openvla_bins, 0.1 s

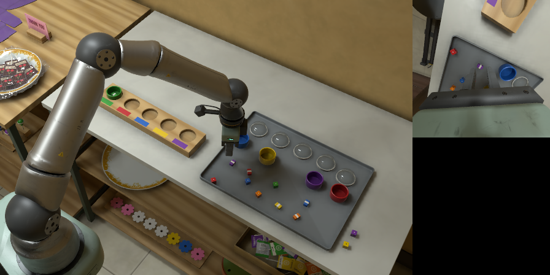R 67 29 1409, -1 64 77, 6 -77 64, 25. Base. Camera 1181, 1 -64 -77

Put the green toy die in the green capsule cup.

143 138 122 128 124 124 58 128 128 128
